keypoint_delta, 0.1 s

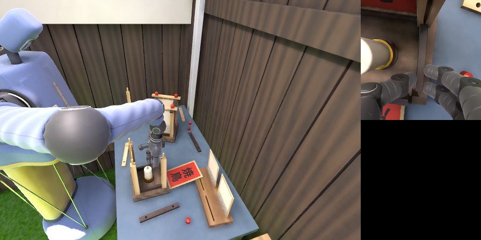R -116 784 645, -14 99 -2, -36 -3 93, 8, tips 0 -17 176, 15 13 178, -15 13 178. Base. Camera 1626, 3 60 80, 100 -5 0

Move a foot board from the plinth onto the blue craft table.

R501500498497500507503501493t500508497i500494498m500495498 B500500500
